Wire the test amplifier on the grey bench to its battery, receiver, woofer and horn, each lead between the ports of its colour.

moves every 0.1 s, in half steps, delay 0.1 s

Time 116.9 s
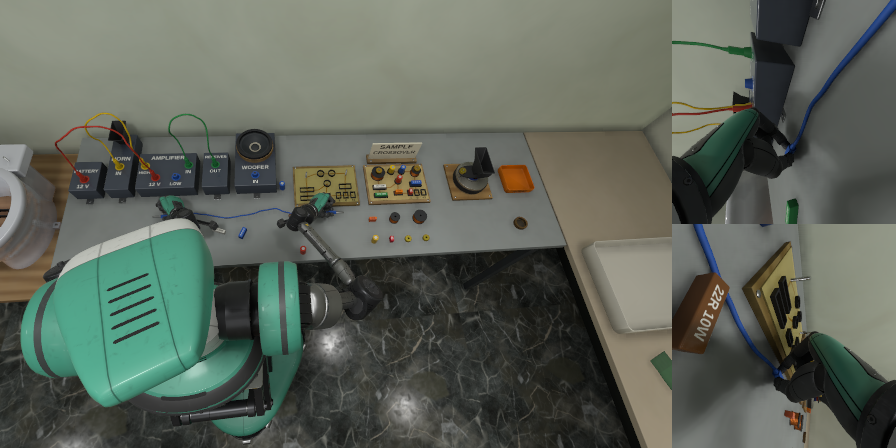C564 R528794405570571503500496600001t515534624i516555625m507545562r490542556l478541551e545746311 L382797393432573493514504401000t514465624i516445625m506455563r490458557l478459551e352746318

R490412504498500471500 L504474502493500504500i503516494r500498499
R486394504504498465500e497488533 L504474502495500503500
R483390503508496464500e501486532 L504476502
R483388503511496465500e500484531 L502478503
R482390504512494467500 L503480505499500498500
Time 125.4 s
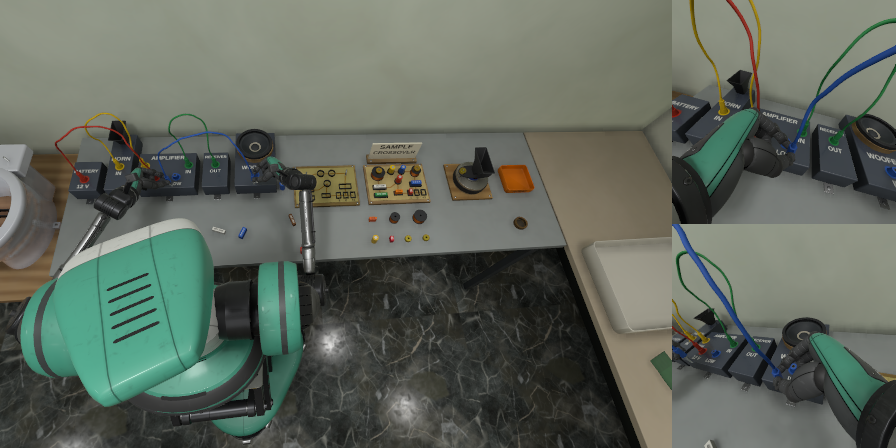C564 R460763420426567492488498599001t516535624i517556626m507545562r490543556l478542551e510760321 L387764412558569543560499420000t516465624i518445626m506455563r490457556l478459551e341749294

R499506555502502499500e510478543 L495508550499470503500
R498508550 L496510547498478501500
R495510541 L494512539500488500500
R494510532 L494510532
R497506518 L497508518
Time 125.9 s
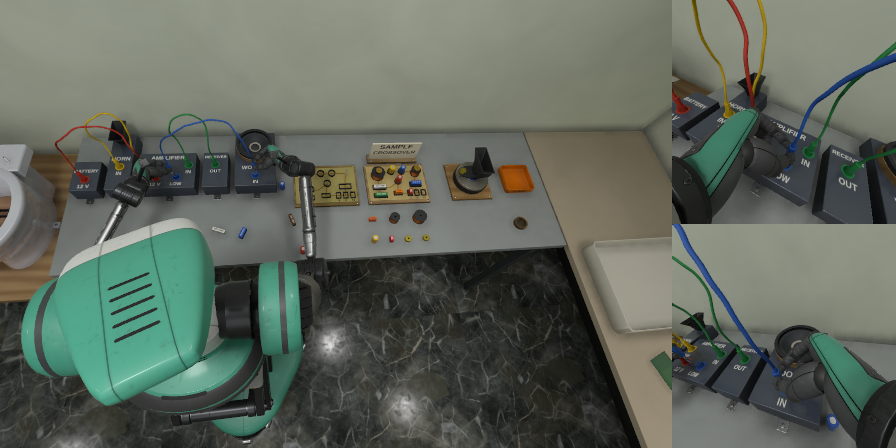C564 R459765432426567493489498599001t516535624i517556626m507545562r490543556l478542551e511756329 L386767423550570551572499431000t516465624i518445626m506455563r490457556l478459551e350753302

hold
Lt501483494i501518492
hold
hold
hold
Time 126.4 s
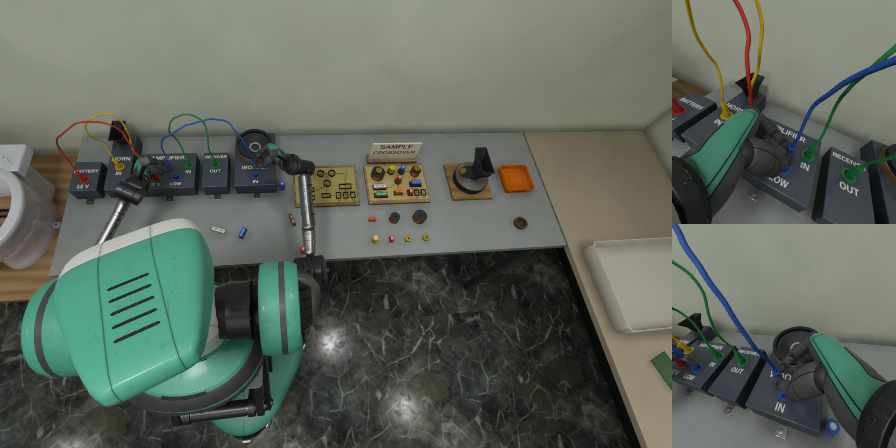C564 R459766433426567493489498599001t516535624i517556626m507545562r490543556l478542551e510755331 L386767424550570551572499431000t515465624i517445626m506455563r490457556l478459551e351753303

hold
hold
hold
hold
hold
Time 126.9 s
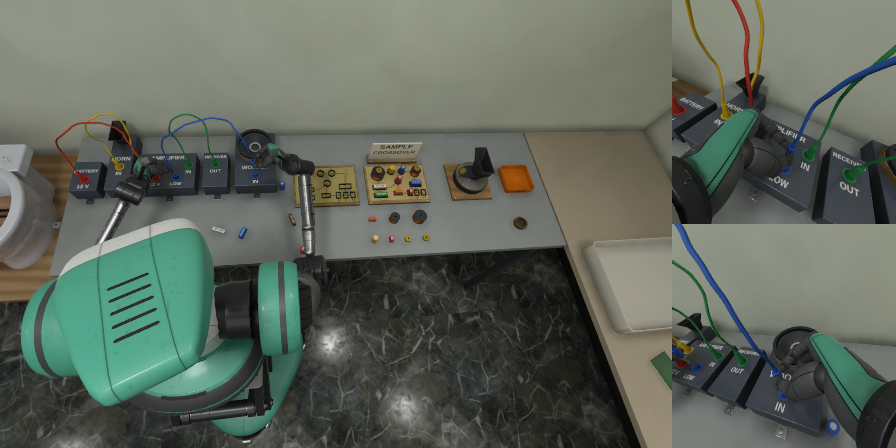C564 R459766433427568494489498599001t516535624i517556626m507545562r490543556l478542551e510755331 L386767424550570551572499431000t515465624i517445626m506455563r490457556l478459551e351753303

hold
hold
R498504501501500502500 L502504499499500498500
R498510501504500502500 L504510500
R497514499 L504514500
R499512498501500502500 L503512501
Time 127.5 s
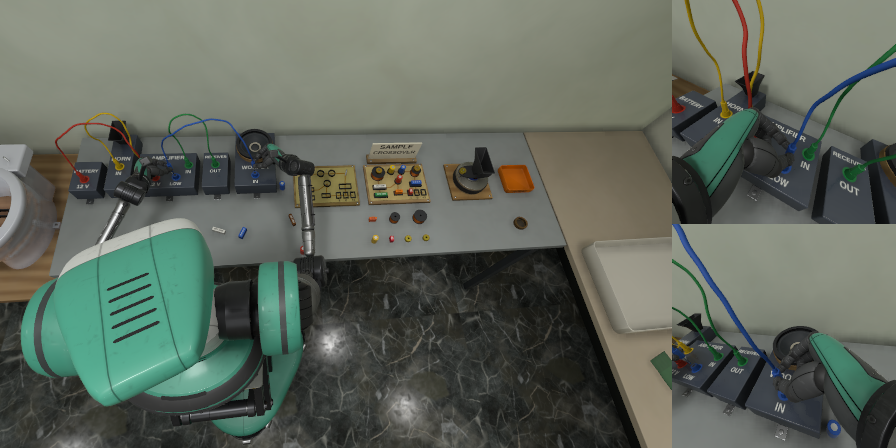C564 R459768434426567494489496599001t516535624i517556626m507545562r490543556l478542551e509755330 L386769424550570551572498431000t515465624i517445626m506455563r490457556l478459551e351753303

R500512500 L500512500
R500514500 L500512500501500497500
R500514500 L500514500
R502512499501500502500 L500512500
R500508500 L500508500
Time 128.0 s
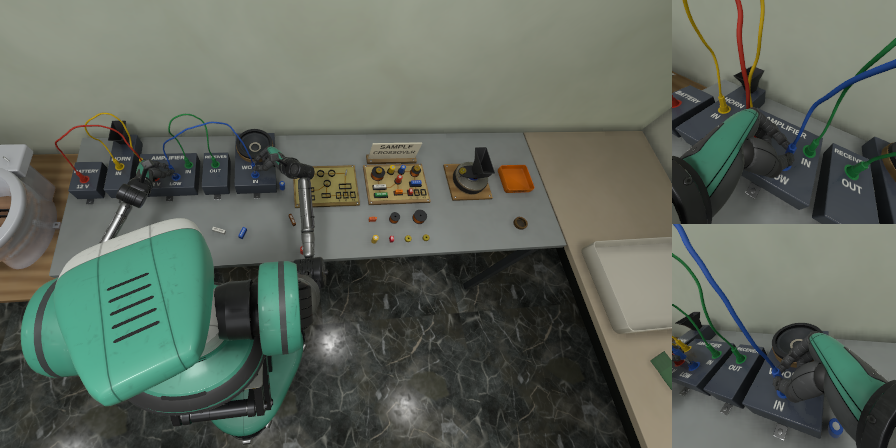C564 R459771433425566494489496599001t516535624i517556626m507545562r490543556l478542551e509756330 L386772424551569551572497431000t515465624i517445626m506455563r490457556l478459551e352754302

hold
hold
hold
hold
R502504499501500502500t503520492i503479490 L499504498499500498500t503479492i504522490
R502510499502500503500t503521492i503478490 L499510498500500496500t503478492i504523490
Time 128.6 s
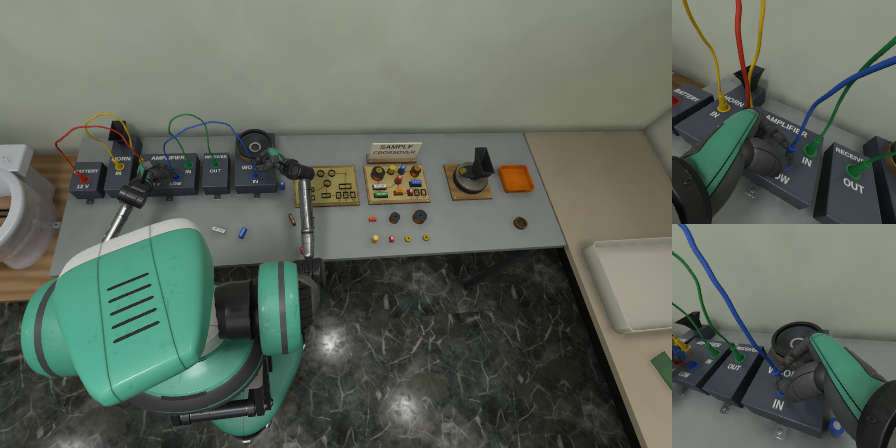C564 R459772433425566495489496599000t516535624i517556626m507545562r490543556l478542551e509756329 L386773424551569551572497431000t515465624i517445625m506455563r490457556l478459551e352754302

R501518497t503522492i504477490 L497518499
R501522497i504478490 L500524500
R499526498 L501526502e502500499
R497528499e508500498 L503528501e502500499
R494532499e512500497 L503532501
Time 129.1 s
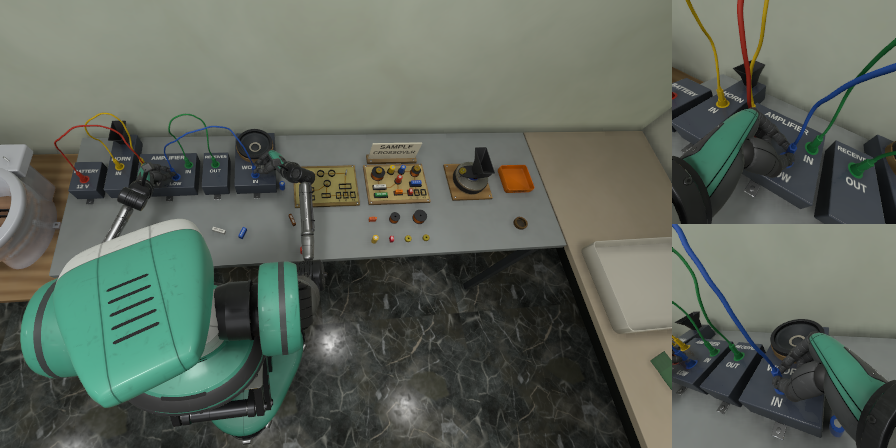C564 R459775433424565496489494599000t518535624i517555626m507545562r490543556l478542551e508757328 L386776424553568551572496431000t515465624i516446625m506455563r490457556l478459551e353755301

R493534497t500521492e510502496 L506536501
R493532497e502502496 L507534503
R491534496e498502497 L507538503
R489536497
hold
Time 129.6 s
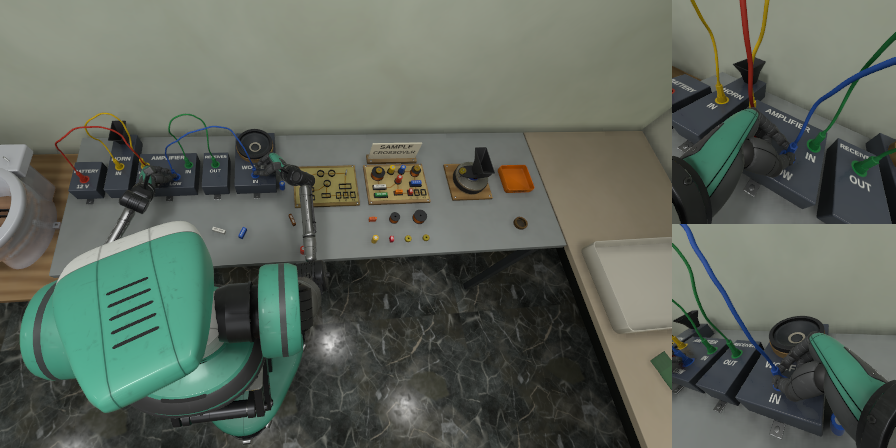C564 R459778433423564497490492599000t519536624i517556626m507545562r490543556l478542551e510756328 L386779424553567553572497431000t518464624i516446625m506455563r490457556l478459551e353755301

hold
hold
R489526497 L509528506
R489518497 L509520506
R487512498 L509512506
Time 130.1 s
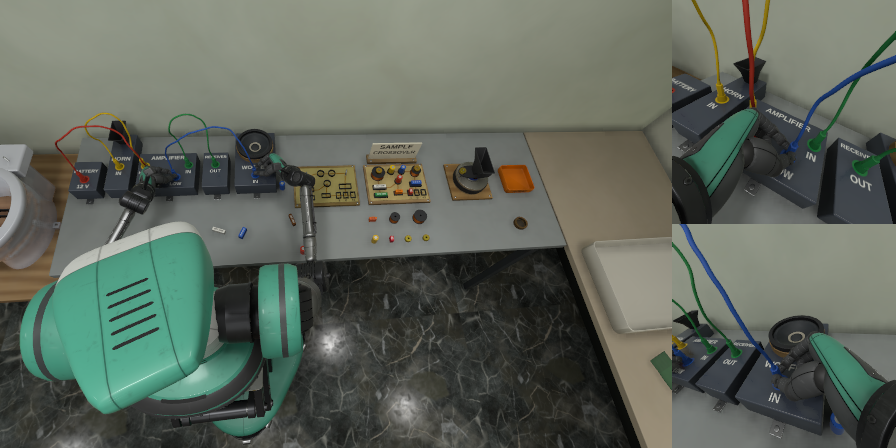C564 R459778433423564497490493599000t520537624i517556626m507545562r490543556l478542551e510756328 L386779424553567552572497431000t518464624i516446626m506455563r490457556l478459551e353755301

R487506498 L508506505
R489500497 L508500505
R490496499 L508496505
L508496505
hold
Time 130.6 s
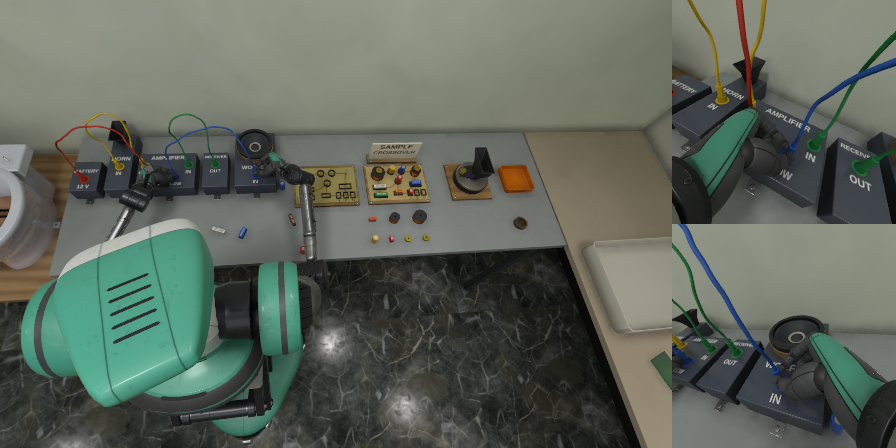C564 R459777433424565496490495599000t517536624i517556626m507545562r490543556l478542551e511756328 L386778424552569551572496431000t516464624i516445626m506455563r490457556l478459551e353755301

hold
Rt501511497i502488496 Lt501489496i502512495
R492500498t501500500i500499500 L507500503t500501500i500501500
Rt500499500i500501500 Li500499500
Rt500499500i500501500 Lt500502500i500499500
R503498498t500498499i500501499 L500496496t500502500i500499499
R520494497t500497500i500502500 L496492486t501503500i500498499
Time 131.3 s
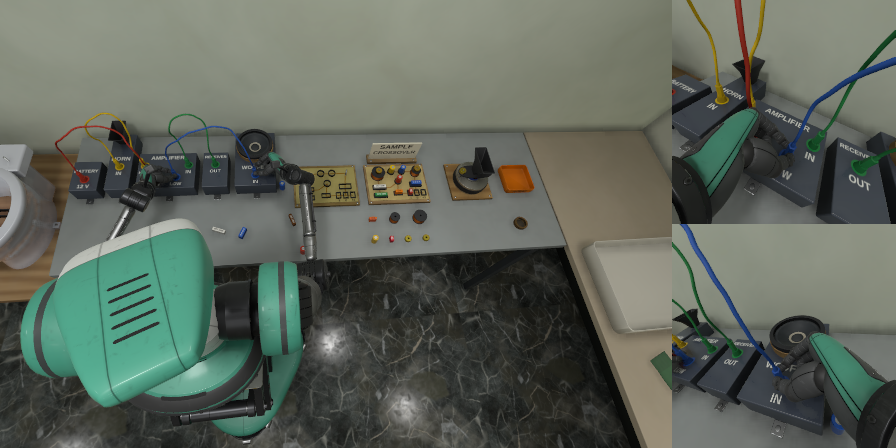C564 R459777433424565495489495599003t517534624i516559626m507545562r490543556l478542551e511756328 L387778424552568551572496431003t515466624i516441626m506455563r490457556l478459551e353755301

R534492498t500491500i499509499m500499504r500499504l501498502 L490490476t500508500i499491499m500502503r500502504l500500502
R543490494t499493500l500499503 L486490469t500507500m500502505r500501503l500501503
R542488484t499496500i499506499m500499508r500498507l501498505 L490488461t499504500m500501507r500502507l501502506
R534488467m500500504r500499504 L496488451t500501500i500498500r500500504
R530484442t499500501r500500502 L504484430m500500503r500500504l500500503e474494443
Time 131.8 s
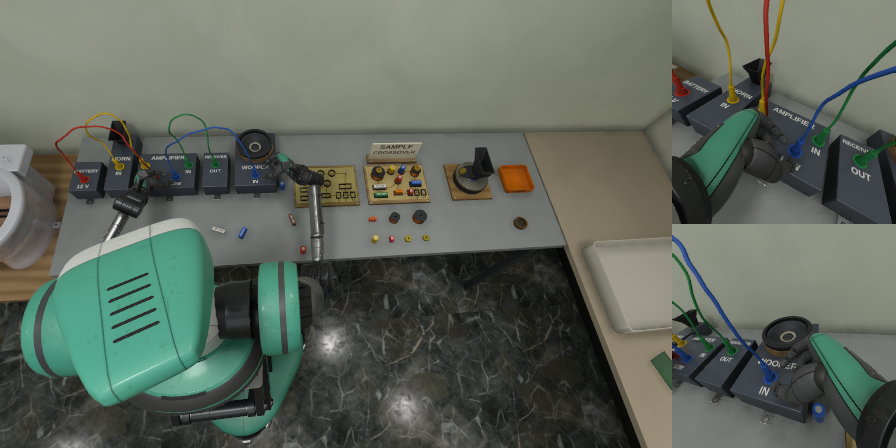C564 R468775430424565496489494599014t516527624i515567625m507544569r490541562l478540556e517757325 L384775415552568551572496431014t515473624i515432625m507457569r490459562l479461557e349754293

R528480419m500500502r500500502l500500502 L513480410m500500502r500500502l500500502e470490429
R528476405 L517476398m500500502r500500502l500500502
R527478406r500500502l500500502 L516478401m500500502
R521484428m500500502r500500502 L512482424m500500502r500501501
R514490454l501500501 L510488452m500500502r500501501
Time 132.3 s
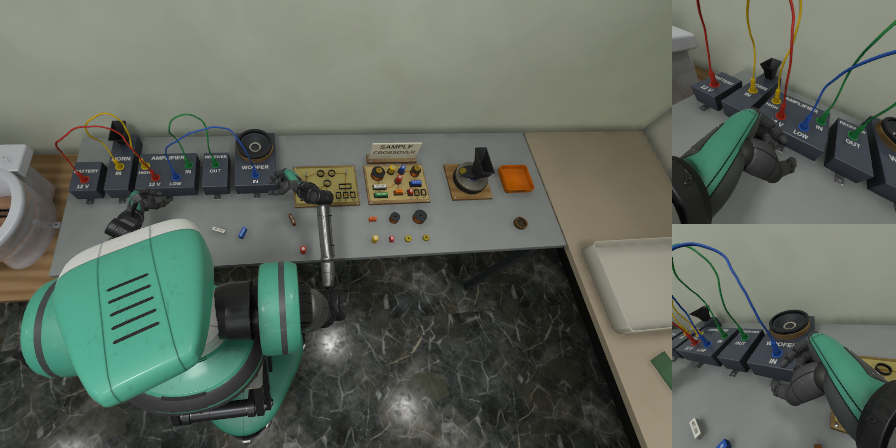C564 R475770410424565496490494599014t515527625i515567625m507543571r490541564l478540558e524760308 L387770394552568551573496431014t515473624i515432625m507457572r490459565l478461559e344752277

R506494480m499500502l501500501 L505496478
Rm499500502 Lm500499501
R500500500 Lr500500501
L500500500
hold
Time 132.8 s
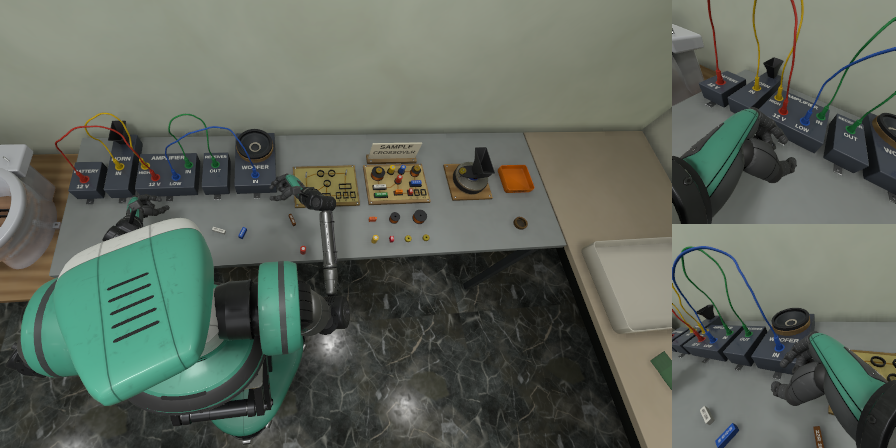C564 R476769406424565495489494599014t515527625i515567625m506543574r490541566l479539559e526760302 L388769389553568551572496431014t515473624i515432625m507457574r490460566l479461559e343751272

hold
hold
hold
hold
hold
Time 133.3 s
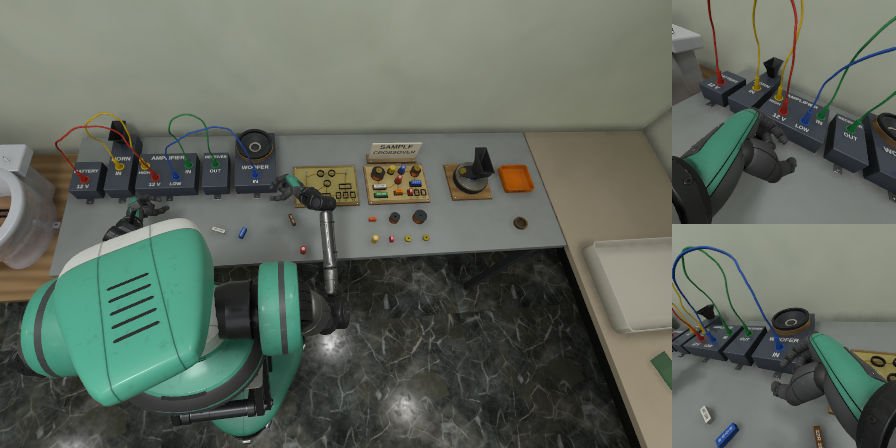C564 R476769406424565495489495599014t515527625i515567625m506543574r490541566l479539559e526760303 L388770389553568551572495431014t515473624i515432625m507457574r490460566l479461559e343751272

hold
hold
hold
hold
hold
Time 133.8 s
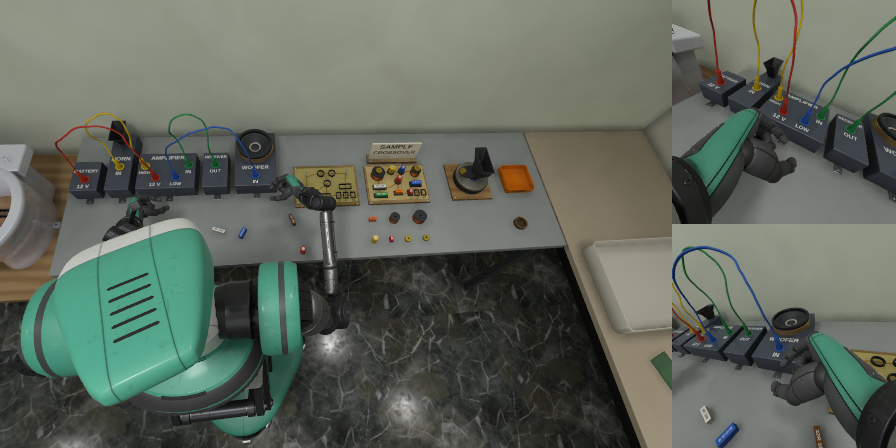C564 R476769406424565495489495599014t515527625i515567625m506543574r490541566l479539559e526760303 L388770389553568551572495431014t515473624i515432625m507457574r490460566l479461559e343751272

done
